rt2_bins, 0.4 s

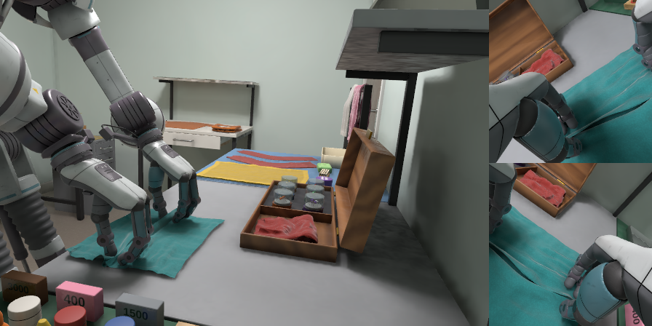R 417 -293 801, -1 1 -100, 99 -14 -1, 17, tips 22 39 153, 30 81 154, 6 72 155. L 460 -105 801, -1 -1 -100, -97 23 1, 16, tips 21 -37 154, 29 -74 155, 6 -73 154. Camera 648 -844 1096, -3 98 -22, 100 5 6

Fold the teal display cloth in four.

0 128 128 128 128 127 128 252 128 133 128 128 123 129 128 122 128 128 128 128 128 128 128 255 128 123 128 129 134 128 128 133 128
